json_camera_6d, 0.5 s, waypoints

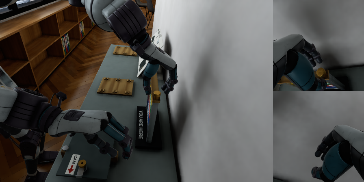R -47 152 447, 58 75 33, 77 -37 -52, 29, tips 21 33 153, 30 83 154, 6 83 155. L 74 -8 608, -8 81 58, -94 13 -31, 45, tips 22 -25 153, 34 -91 155, 9 -91 154. Base. Camera 663, 7 -81 -58
{"right": {"position": [-0.047, 0.152, 0.447], "rotation": [0.264, -0.550, 0.792, 0.773, -0.371, -0.515], "gripper": 0.029, "thumb": [0.021, 0.033, 0.153], "index": [0.030, 0.083, 0.154], "middle": [0.006, 0.083, 0.155]}, "left": {"position": [0.074, -0.008, 0.608], "rotation": [0.328, 0.570, -0.754, -0.942, 0.133, -0.309], "gripper": 0.045, "thumb": [0.022, -0.025, 0.153], "index": [0.034, -0.091, 0.155], "middle": [0.009, -0.091, 0.154]}, "base": [0.000, 0.000, 0.000]}

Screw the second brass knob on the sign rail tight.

{"right": {"position": [-0.047, 0.152, 0.447], "rotation": [0.264, -0.550, 0.792, 0.773, -0.371, -0.515], "gripper": 0.029, "thumb": [0.022, 0.033, 0.153], "index": [0.030, 0.083, 0.154], "middle": [0.006, 0.083, 0.155]}, "left": {"position": [0.074, 0.002, 0.616], "rotation": [0.328, 0.571, -0.752, -0.942, 0.135, -0.309], "gripper": 0.038, "thumb": [0.021, -0.029, 0.153], "index": [0.034, -0.087, 0.155], "middle": [0.009, -0.087, 0.154]}, "base": [0.000, 0.000, 0.000]}
